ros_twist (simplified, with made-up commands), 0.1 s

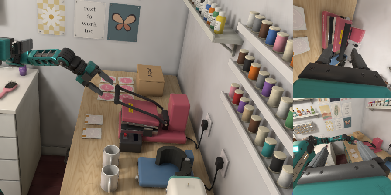R 334 -58 530, 5 98 -20, 100 -4 6, 94. L 536 381 208, 80 9 -59, 58 8 81, 60. Camera 727 -907 869, -1 88 -47, 99 7 11

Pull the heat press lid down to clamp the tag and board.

finished: true
